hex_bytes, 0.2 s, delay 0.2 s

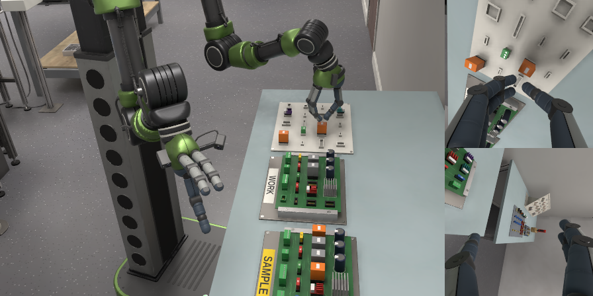R -67 529 636, 36 41 -84, 16 -91 -38, 126, tips 0 -75 146, 12 74 147, -12 74 147. L 238 708 1233, -15 98 -15, 97 18 19, 9, tips 0 14 145, 12 -12 147, -12 -12 147. Base. Camera 787, -4 54 84, 100 8 0

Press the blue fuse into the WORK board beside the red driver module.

8008008008008008000008008008008008008008008008009A39B67AE817792733ED5800800800800800800800800800800800800
